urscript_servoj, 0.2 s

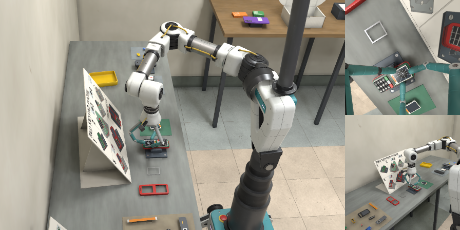R joints 100 44 -101 108 -89 82 -53, 470 -117 12, 0 0 -100, 46 -89 0, 36, tips 0 -24 167, 20 12 167, -22 13 168. Torso joints 294. Camera 666 1150 1266, -17 -75 -64, -98 16 7
servoj([1.7458, 0.7641, -1.7603, 1.8936, -1.5521, 1.4305, -0.9303])
rq_move(203)
set_thumb([0.000, -0.024, 0.167])
set_index([0.020, 0.012, 0.167])
set_middle([-0.022, 0.013, 0.168])
set_torso([0.294])

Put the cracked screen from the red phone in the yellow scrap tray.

servoj([1.7520, 0.7633, -1.7562, 1.8964, -1.5459, 1.4373, -0.9273])
rq_move(226)
set_thumb([0.000, -0.021, 0.165])
set_index([0.016, 0.009, 0.165])
set_middle([-0.016, 0.009, 0.164])
